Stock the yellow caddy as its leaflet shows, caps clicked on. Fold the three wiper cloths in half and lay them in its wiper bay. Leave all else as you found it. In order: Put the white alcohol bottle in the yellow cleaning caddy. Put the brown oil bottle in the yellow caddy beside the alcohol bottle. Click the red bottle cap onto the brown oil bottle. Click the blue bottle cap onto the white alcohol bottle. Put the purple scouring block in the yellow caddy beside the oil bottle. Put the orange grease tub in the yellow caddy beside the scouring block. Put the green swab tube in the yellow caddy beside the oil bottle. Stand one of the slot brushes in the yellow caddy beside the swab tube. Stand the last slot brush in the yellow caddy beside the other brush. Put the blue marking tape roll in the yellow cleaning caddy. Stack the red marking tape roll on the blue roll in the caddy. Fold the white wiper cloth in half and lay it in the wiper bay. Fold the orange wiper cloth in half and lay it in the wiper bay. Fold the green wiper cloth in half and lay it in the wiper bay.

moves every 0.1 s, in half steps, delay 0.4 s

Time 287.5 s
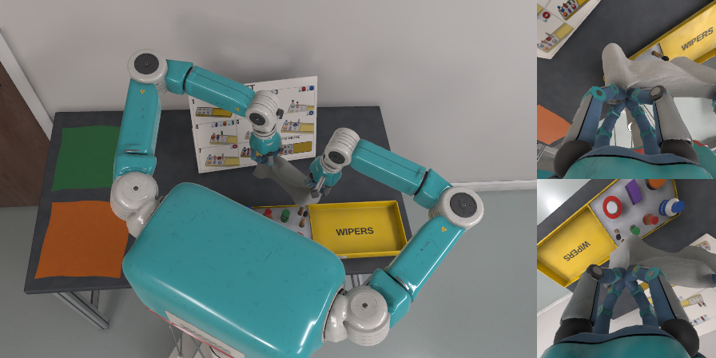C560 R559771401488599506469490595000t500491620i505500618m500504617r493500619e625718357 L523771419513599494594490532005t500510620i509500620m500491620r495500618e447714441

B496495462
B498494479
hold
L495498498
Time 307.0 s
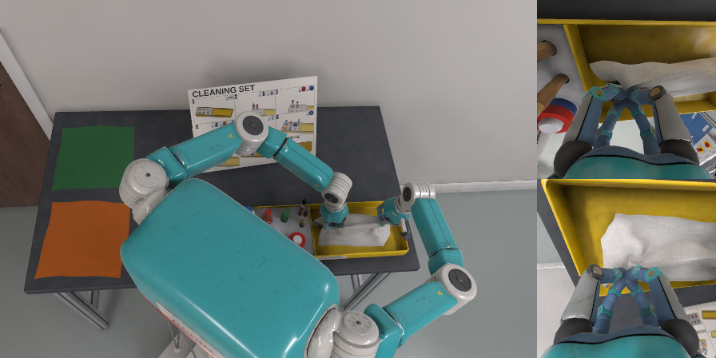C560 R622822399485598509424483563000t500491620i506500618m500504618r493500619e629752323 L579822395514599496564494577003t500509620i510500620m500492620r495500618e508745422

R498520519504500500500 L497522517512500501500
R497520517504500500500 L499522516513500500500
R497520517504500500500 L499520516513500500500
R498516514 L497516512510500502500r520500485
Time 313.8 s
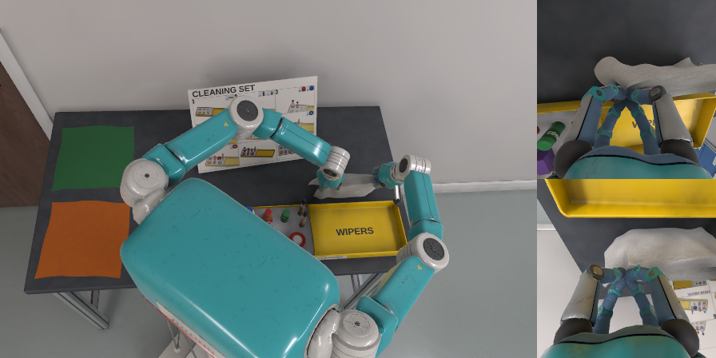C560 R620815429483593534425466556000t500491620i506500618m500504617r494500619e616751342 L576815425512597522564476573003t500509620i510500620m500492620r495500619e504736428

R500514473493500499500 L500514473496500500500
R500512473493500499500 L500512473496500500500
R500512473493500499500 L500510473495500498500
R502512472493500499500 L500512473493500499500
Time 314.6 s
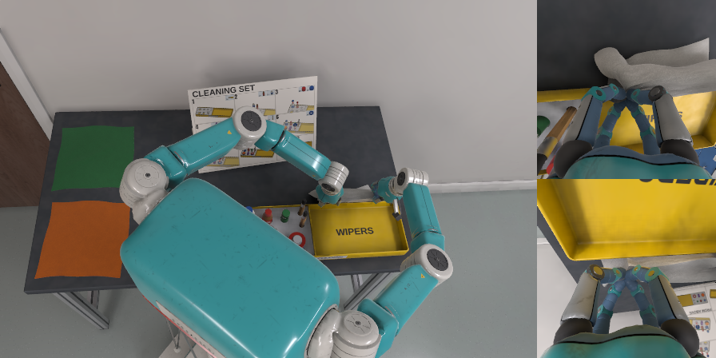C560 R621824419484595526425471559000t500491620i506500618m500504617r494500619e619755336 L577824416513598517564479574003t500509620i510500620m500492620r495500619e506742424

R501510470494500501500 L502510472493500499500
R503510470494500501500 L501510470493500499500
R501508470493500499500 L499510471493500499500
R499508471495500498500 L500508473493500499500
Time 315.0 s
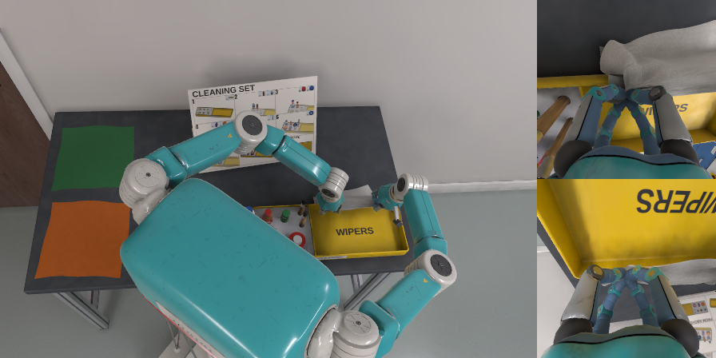C560 R621827413485597521425475561000t500491620i506500618m500504617r494500619e621756333 L578827409513599511564483575003t500509620i510500620m500492620r495500619e507745423

R501508470495500498500 L501508470491500500500
R503506470493500499500 L502506468491500500500
R503504470491500500500 L500504469491500500500
R501504470493500499500 L499504471493500499500
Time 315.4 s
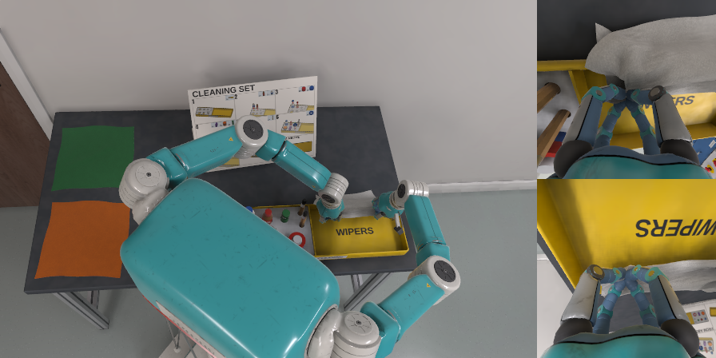C560 R621829407485598516424478562000t500491620i506500618m500504617r494500619e623757330 L578829403514599506564487576003t500509620i510500620m500492620r495500619e508748421

R501504470493500499500m500470469 L501504470493500499500
R502504468493498499500e510494489 L503504470491500500500
R502504468493500499500 L501504470491500500500
R501504470494500501500 L501504470493500499500
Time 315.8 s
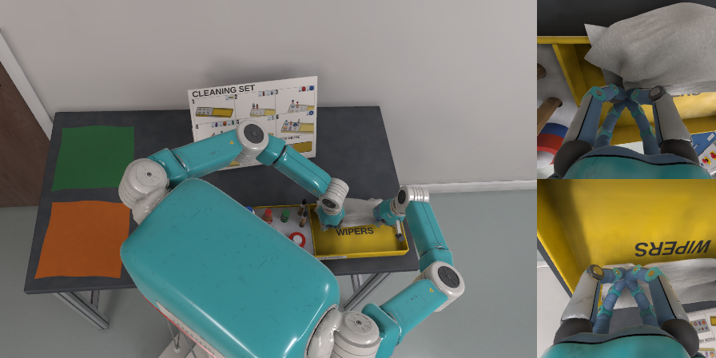C560 R622831401485598511424482563000t500491620i506500618m500504618r494500619e625758326 L579831397514599499564492577003t500509620i510500620m500492620r495500618e508750419

R501504470494500501500 L500504469492500497500
R501502470493500499500 L500502469490500498500
R503502470493500499500 L500502469491500500500
R503502470493500499500 L501502470493500499500
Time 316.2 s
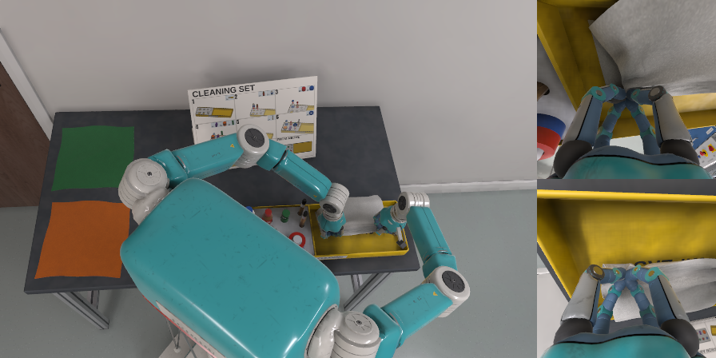C560 R623833394486599506424486564000t500491620i506500618m500504618r494500619e627757323 L579833390514599493564496577003t500509620i510500620m500492620r495500618e509753417

R501502475 L501502475495500498500
R500500482497500499500 L500502482496500500500
hold
R500498496
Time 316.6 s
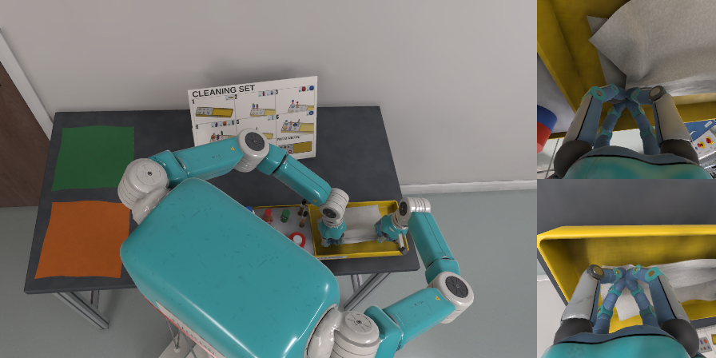C560 R623834388486599501424489564000t500491620i506500618m500504618r494500619e629757320 L580834384515598487564501577003t500509620i510500620m500492620r495500618e509755415

hold
hold
R498488501 L498488501
R499478503 L498478501
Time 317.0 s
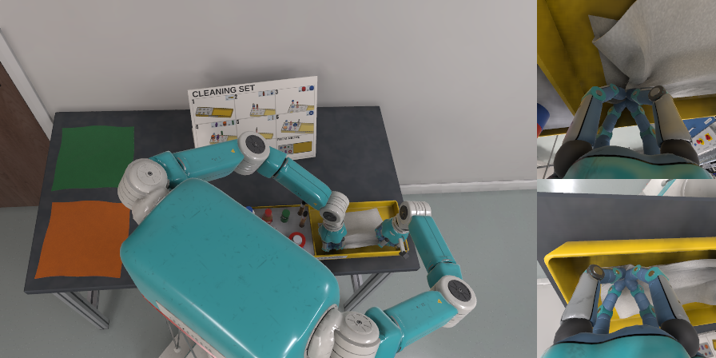C560 R624835384487599499424490565000t500491620i506500618m500504618r494500619e630757317 L580835381515598484564503577003t500509620i510500620m500492620r495500618e510756414

R498468505 L499470503
R498462505 L499462507
R499456507 L497456508
R499456507 L496456506
R498458505 L496458506
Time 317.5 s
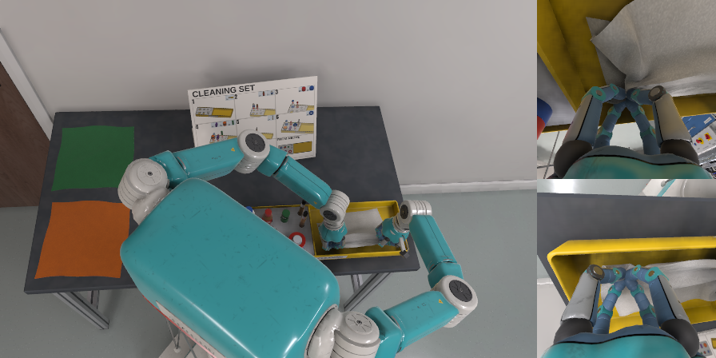C560 R624833385487599499424490564000t500491620i506500618m500504618r494500619e631756317 L580833381515598484564503577003t500509620i510500620m500492620r495500618e509755415

R498458505 L498458505
R499458507 L499458507
R501458506 L498458505
R499456503 L497458504
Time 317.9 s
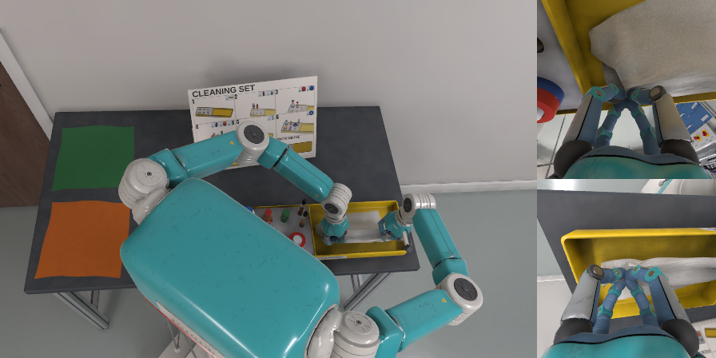C560 R623824386487599499424490565000t500491620i506500618m500504618r494500619e632752317 L580824383515598484564502577003t500509620i510500620m500492620r495500618e509750418

R500456500 L498458501
R500458496e508472498 L499458494496500500500
R500458491e510472493 L500458491
R500458487 L499458489496500500500
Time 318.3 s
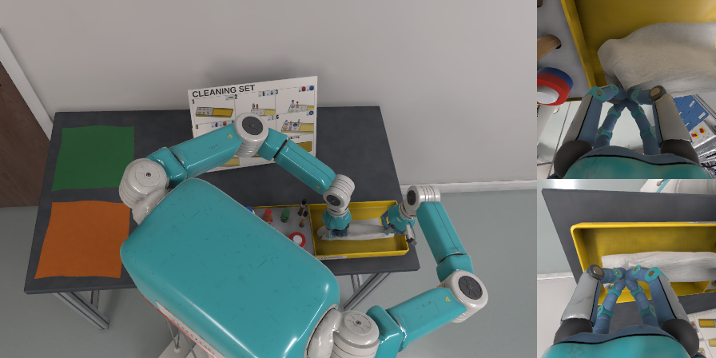C560 R623816388486599499424490565000t500491620i506500618m500504618r494500619e633748318 L580816384515598484564503577003t500509620i510500620m500492620r495500618e508745421

R499458485 L498458487494500501500
R501460484 L499458485
R501462484498500501500 L500462482496500500500
R502468477496500500500 L501470475491500500500
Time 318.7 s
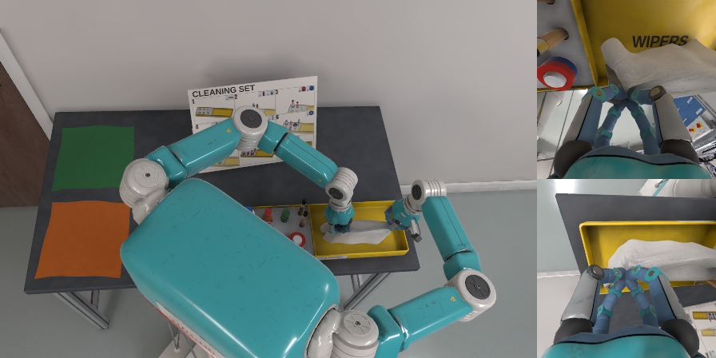C560 R624807388487599499424490564000t500491620i506500618m500504618r494500619e635742317 L580807384516597482564504577003t500509620i510500620m500492620r495500618e508741423

R502476468495500498500 L500478469488498499500
R501486462493500499500 L502486463488500499500
R502494459491500500500 L502494459488500499500
R502498459491500500500 L502498459488500499500
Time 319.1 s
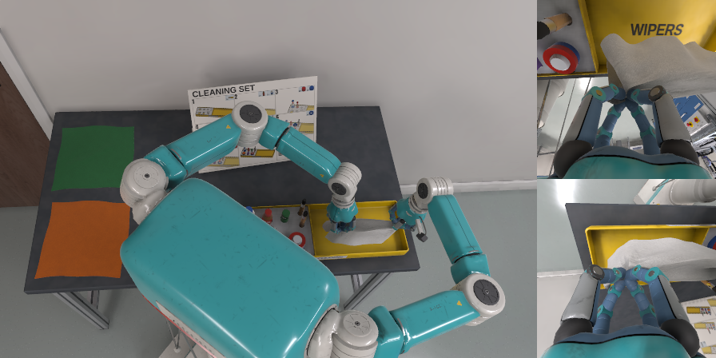C560 R624798384486599499424490565000t500491620i506500618m500504618r494500619e637738314 L580798381515597479564507577003t500509620i510500620m500492620r495500618e508737424

R502498459493500499500 L501498460488500497500
R502498459493500499500 L501498460488500497500
R502500459491500500500 L502500459488500499500
R502508463491500500500 L502506463489500501500
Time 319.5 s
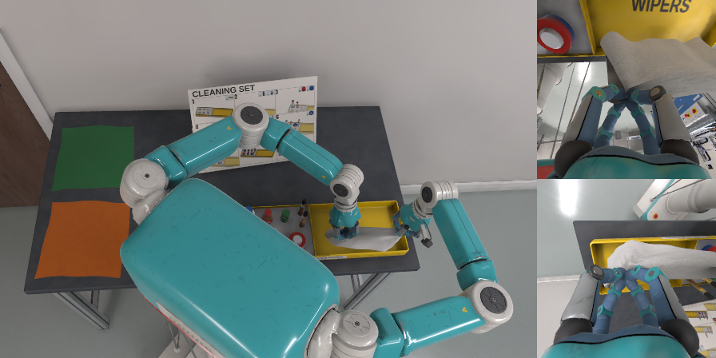C560 R624795377487599494424494565000t500491620i506500618m500504618r494500619e638736309 L581796373516594471564513576003t500509620i510500620m500492620r495500618e509738422

R503516470 L500516469491500500500
R502526481497500499500 L499526480495500498500
R500532491 L498534492
R499528498 L499530498
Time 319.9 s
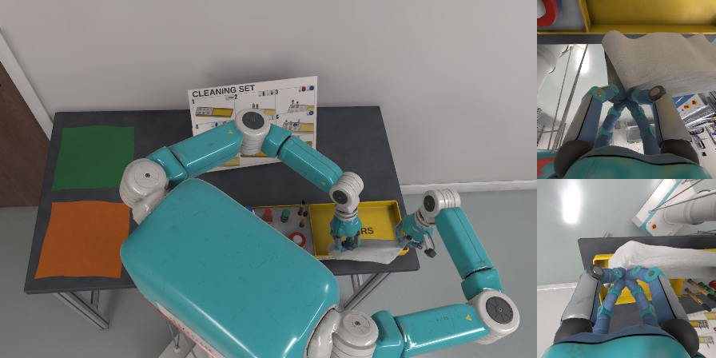C560 R625796368487598488424498565000t500491620i506500618m500504618r494500619e640735303 L581796364517591462564519574003t500509620i510500620m500492620r495500618e510741420

R499520498 L500520500
R499510498 L499508498
hold
L497498499
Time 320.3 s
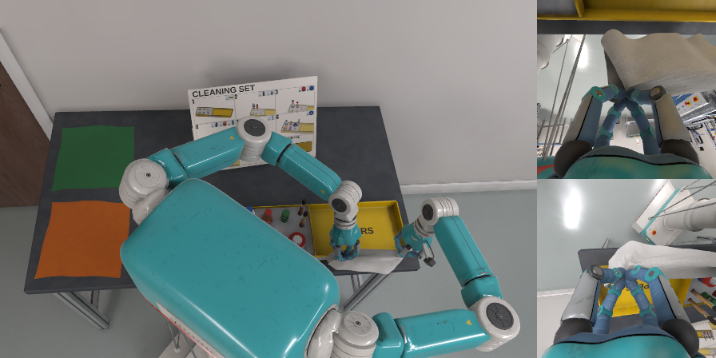C560 R625802363488598485424500565000t500491620i506500618m500504618r494500619e640737301 L582802359518589458564522574003t500509620i510500620m500492620r495500618e511746418

hold
hold
hold
hold
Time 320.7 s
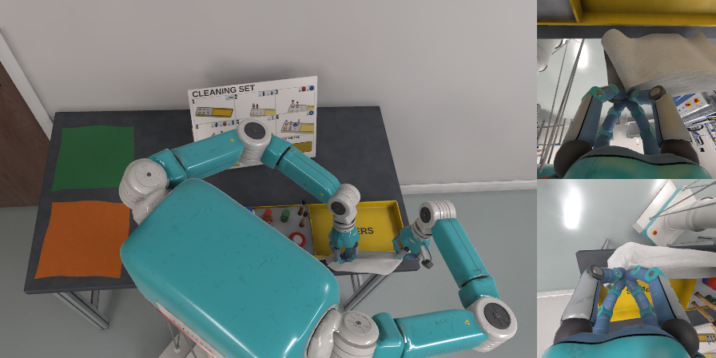C560 R626805363488598485424500565000t500491620i506500618m500504618r494500619e640739301 L582805359518589458564522574003t500509620i510500620m500492620r495500618e511748417

hold
hold
hold
hold
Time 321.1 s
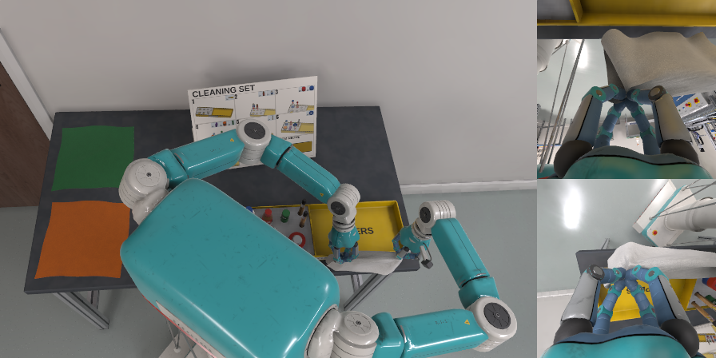C560 R626805363488598485424500565000t500491620i506500618m500504618r494500619e640739301 L582805360518589458564522574003t500509620i510500620m500492620r495500618e510748417

R497500504 L497500504
R498504510 L498504510503500501500
R497508517502500499500 L497508517504500500500
R499510521 L498512519507500501500
R497514521503500501500 L496514520507500501500
R496514520 L496514520504500500500
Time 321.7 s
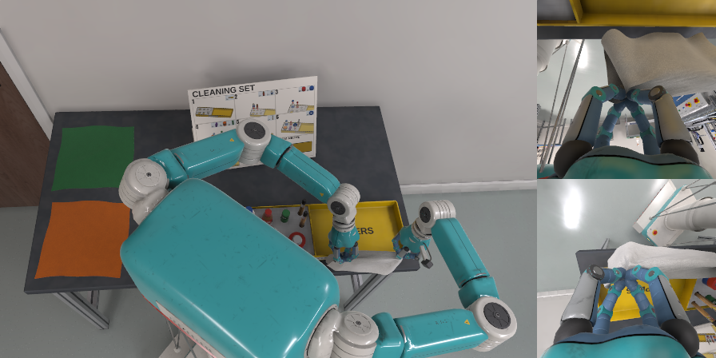C560 R625805364488598485424500565000t500491620i506500618m500504618r494500619e639739301 L582805360518589458564522574003t500509620i510500620m500492620r495500618e510748418

R496516520502500499500 L496516520504498500500
R498516519502500499500 L498518519506500499500
R498518519 L498518519507500501500
R497518517502500499500 L497518517
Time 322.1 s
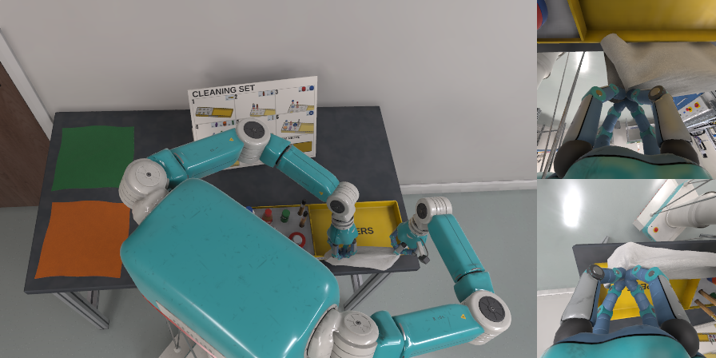C560 R625808368487598486424499565000t500491620i506500618m500504618r494500619e638741305 L581808364517591462564519574003t500509620i510500620m500492620r495500618e510748418

R497518517 L497518517504500500500
R497518517502500499500 L497518517506500499500
R497518517503500501500 L497518517507500501500
R499518516504500500500 L497518517505500502500
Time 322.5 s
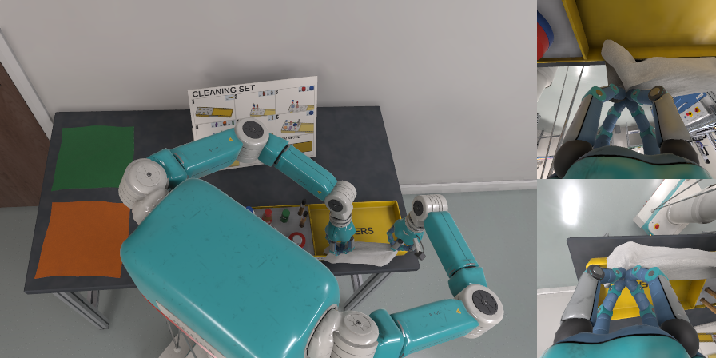C560 R625812373487598487424499565000t500491620i506500618m500504618r494500619e637744309 L581812369517593466564516575003t500509620i510500620m500492620r495500618e509749419

R497518517 L496518515504500500500
R497518517502500499500 L496518515506500499500
R497518517503500501500e492506515 L497520517507500501500
R499518516504500500500 L497518517507500501500
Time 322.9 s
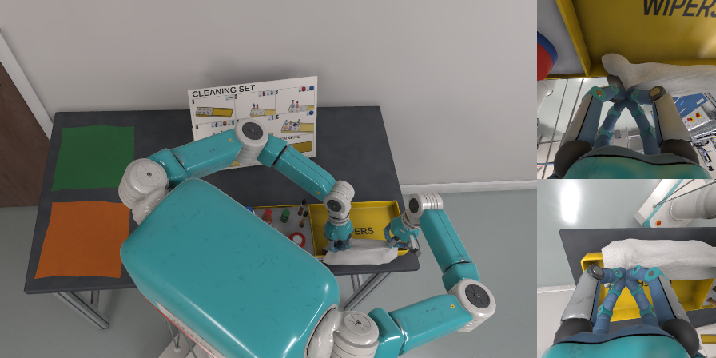C560 R624817377487598489424498565000t500491620i506500618m500504618r494500619e635747313 L581817373516594470564513576003t500509620i510500620m500492620r495500618e508750419

R498516519 L497516517506500499500
R496516520504500500500 L496514520506500499500
R497512521504500500500 L497514521507500501500
R497510521504500500500 L498512523507500501500
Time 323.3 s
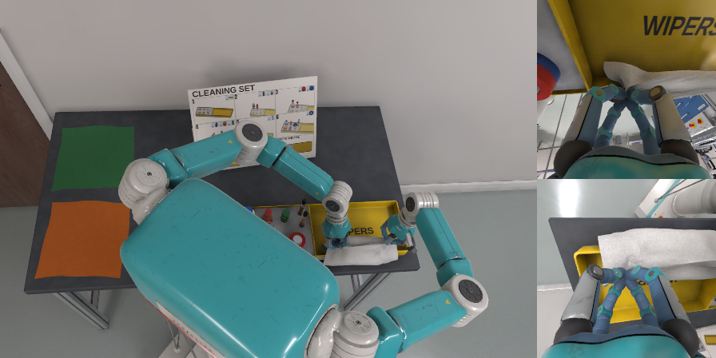C560 R624822381487599491424496565000t500491620i506500618m500504618r494500619e633750316 L580822377516595474564510576003t500509620i510500620m500492620r495500618e508751419

R498510523506500499500 L497510521509500500500
R496510524 L496510524509498500500
R496508524504500500500 L496508524509500500500
R498508523506500499500 L496508524507500501500
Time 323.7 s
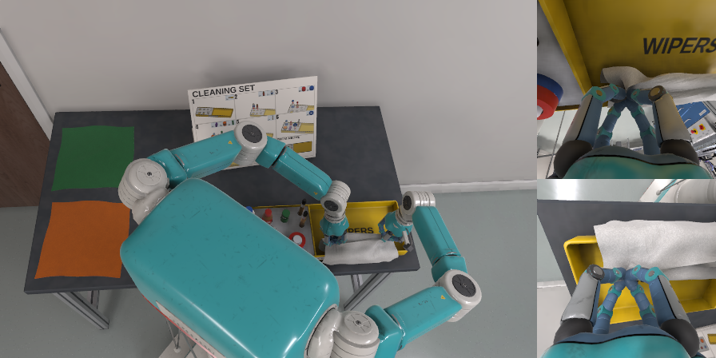C560 R623826385487599493424494565000t500491620i506500618m500504618r494500619e631752320 L580826382516596479564507577003t500509620i510500620m500492620r495500618e508752419

R498508523506500499500 L498508523510500502500
R496508524504500500500 L498508523512500501500
R497506526507500501500 L498506523511500499500
R497504526509500500500 L496506524509500500500
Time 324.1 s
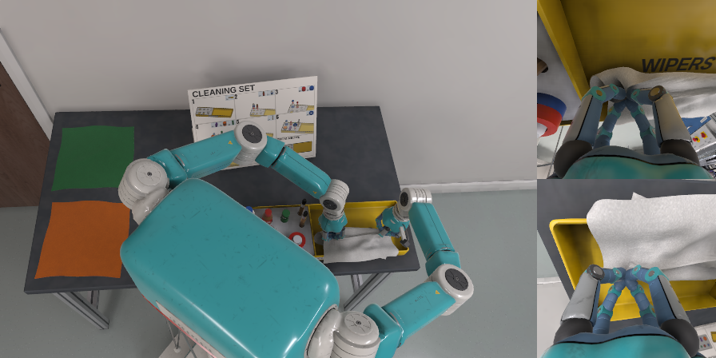C560 R623828391487599497424492565000t500491620i506500618m500504618r494500619e628754324 L579829387515598485564502577003t500509620i510500620m500492620r495500618e507752419

R497506526507500501500 L496506524512500501500
R497506526507500501500 L496506524512500501500
R497504526509500500500 L496506524512500501500
R498504523509500500500 L497504526514500502500
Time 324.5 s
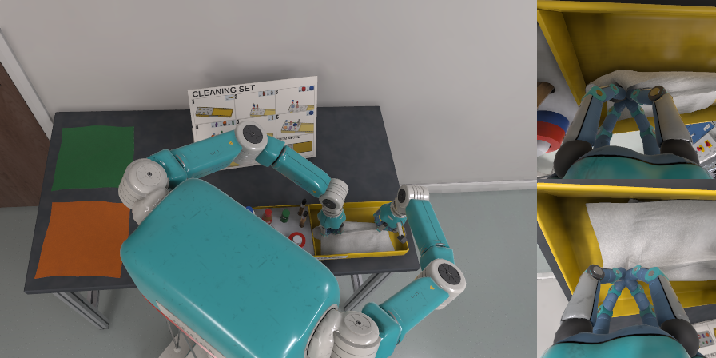C560 R623831397486599501424489564000t500491620i506500618m500504618r494500619e625756327 L579831393515599492564497577003t500509620i510500620m500492620r495500619e508752419

R496504524511500499500 L497502526519500502500
R496502524511500499500 L496502524519500502500m500523482
R497500521510500502500 L497502517516500501500
R498500514507500501500 L497500512512500501500
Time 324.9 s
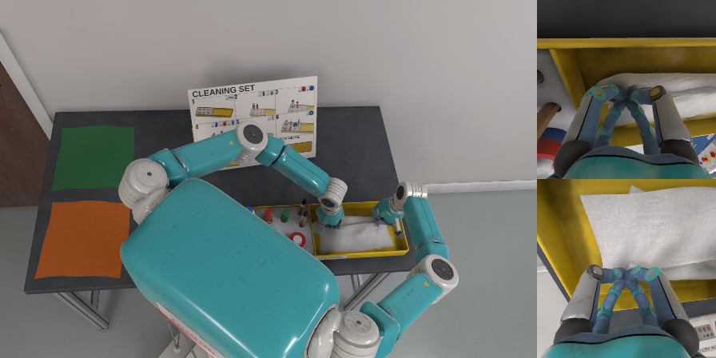C560 R622833403485599507424484563000t500491620i506500618m500504618r494500619e622758331 L578833399514599500564491577003t500509620i510500620m500492620r495500619e508751419

R498498505504500500500 L498498505506500499500
hold
hold
Rt500524481i470500471m500472473r532500469 Lt500486491i476500483m500523483
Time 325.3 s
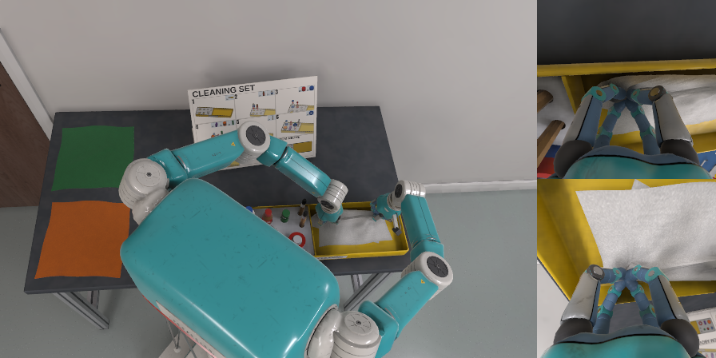C560 R622834408485598514424479562000t500491620i506500618m500504618r494500619e620759333 L578834404513598512564482575003t500509620i510500620m500492620r495500619e509750418

Rt500521485i474500478m500476479r528500476 Lt500487492i477500485m500522484r518500487
Rt500519487i476500481m500478482r526500479 Lm500521485
Rt500514492i483500488m500485489r519500486 Lt500492495i483500490m500515490r511500492
Rt500502499i498500499m500500499r504500498 Lt500501500i496500498m500502498r499500500
Rt500494502i509500504m500511505r492500503 Lt500507503i506500502m500493502r490500504
Rt500493502i511500504m500512505r490500503 Lt500507503i507500503m500491503r489500504
R499498498t500494502i511500503r489500503 Lt500506503i507500503m500491503r489500504
Rt500494501m500508502 Lt500505501i506500501m500493501r492500501
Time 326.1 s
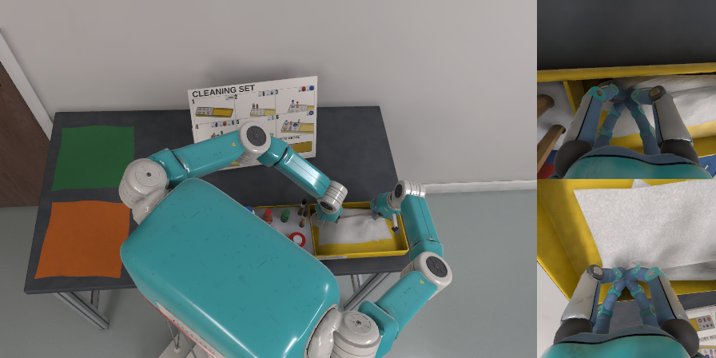C560 R621834409485598516424478562000t500490621i506500619m500504618r493500620e620759333 L578834405513598515564480574004t500509620i510500620m500492621r495500619e510750418

R499496498t500497500
Rt500497500i503500500m500505500r497500500 L499496498t500503500i503500500
R498494496m500503500r497500500 L500494496t500502500m500498500r498500500
R498494496t500499500r497500500
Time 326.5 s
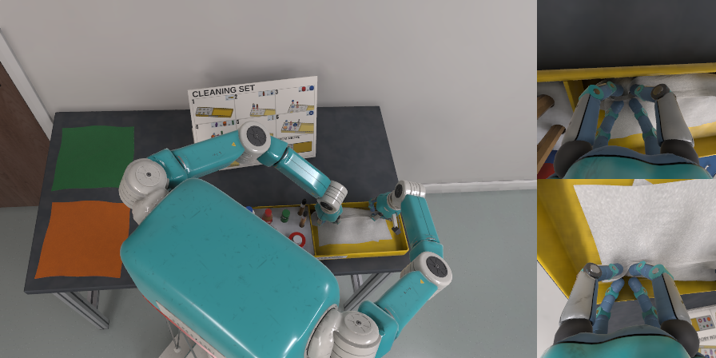C560 R622834409485598516424478562018t500483623i516500623m500514623r485500623e620759333 L578834405513598515564480574019t500517623i516500623m500484623r485500623e509750418

R500494496 L500494496
R498494496t500499500i501500500m500501500 L498492496t500501500i502500500m500499500r499500500
R498490496i501500500 L498490496m500499500
R499488498 L499490498i501500500
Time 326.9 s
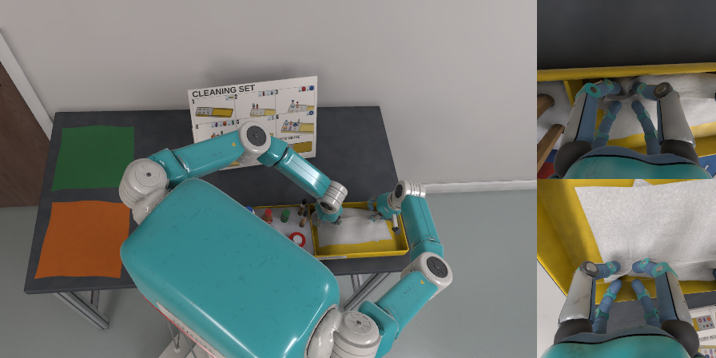C560 R622834409485598516424478562027t500479623i520500623m500520623r481500623e620759332 L578834405513598515564480574027t500520624i520500623m500480623r480500623e510749418

hold
hold
hold
hold
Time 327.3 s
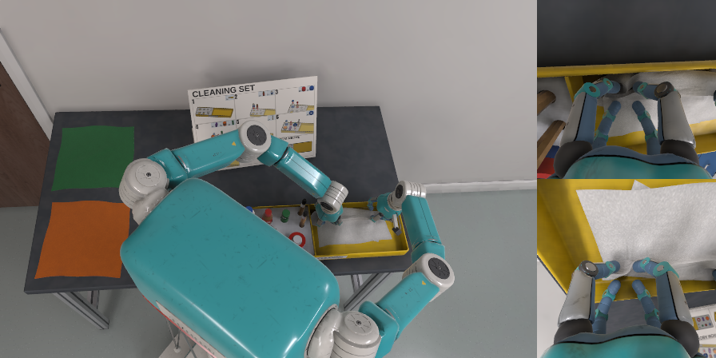C560 R622833408485598516424478562029t500479623i521500623m500521623r478500623e621759332 L578833405513598515564480574029t500521623i521500623m500479623r479500623e510749418

R498484496t500498500i502500500m500502500r498500500 L499482498t500502500i502500500m500498500r498500500
R498468496497500499500t500496500i504500500m500504500r496500500 L498466496498500501500t500504500i504500500m500496500r496500500
R501450493496500500500t500496500i505500500m500505500r496500500 L497450495496500500500t500504500i504500500m500495500r495500500
R500438491494500501500t500497500r496500500e518462496 L498438492493500499500i503500500
R499434489493500499500t500495500i505500500m500505500r495500500 L497436488493500499500t500505500i505500500m500495500r495500500
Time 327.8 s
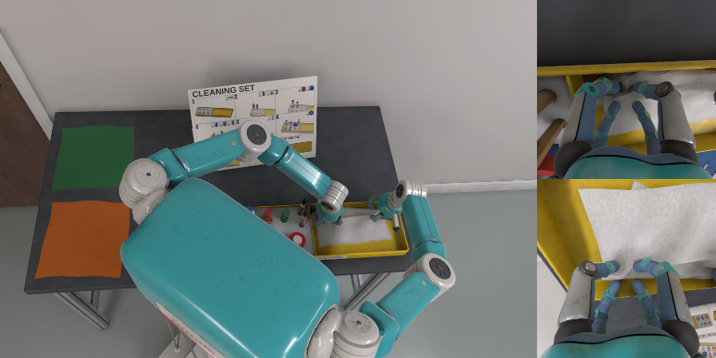C560 R622832409485598516424478562030t500478623i521500623m500521623r478500623e621759332 L578832405513598515564480574030t500522623i522500623m500478623r479500623e510748418

R500436487490500498500t500496500 L493436486493500499500t500503500i504500500m500497500
R501436484488500499500t500494500i507500500m500507500r493500500 L492436484493500499500t500507500i507500500m500493500r493500500
R501434484488500499500t500497500i504500500m500504500r496500500 L492436484492500502500t500503500i504500500m500497500r497500500
R500434482488500499500t500493500i507500500m500507500r493500500 L492434484491500500500t500507500i508500500m500492500r493500500
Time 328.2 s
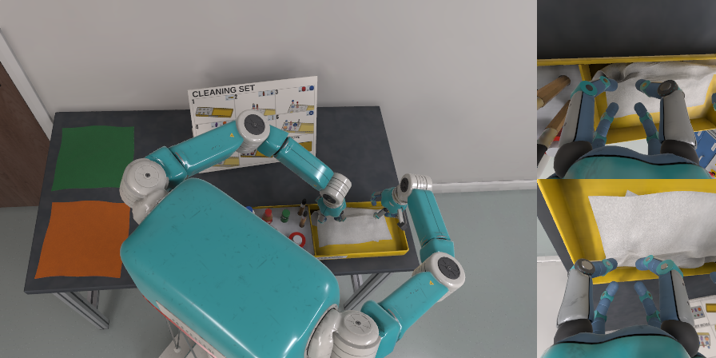C560 R622821407485598513424480562039t500474623i526500623m500526623r474500623e624753331 L578821403513598511564483575039t500526624i526500623m500474623r474500623e509743422

R500438482490500498500t500497500i504500500m500504500r497500500 L491436482493500499500t500503500i503500500m500497500r497500500
R500448487493500499500t500494500i506500500m500506500r494500500 L491448486496500500500t500506500i506500500m500494500r494500500
R499462489494500501500 L495464489496500500500
R499478494t500497500 L497480493
